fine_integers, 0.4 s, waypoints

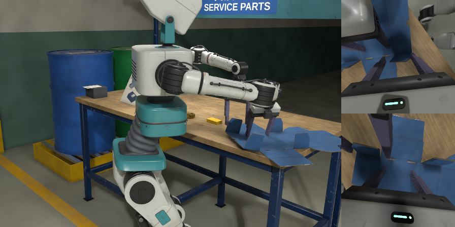R 523 67 18, 1 38 -93, 100 -1 0, 90. L 436 117 63, -2 -7 -100, -100 2 2, 92. Base. Camera -214 -1389 542, 20 94 -26, 98 -21 1
52313,6738,1849,-20236,-19959,-3986,8980,43646,11679,6348,21607,-21961,531,9163,0,0,0

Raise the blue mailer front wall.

52054,6700,553,-20231,-20008,-3838,9010,48621,11725,8609,21712,-22005,725,8988,5,1,-1
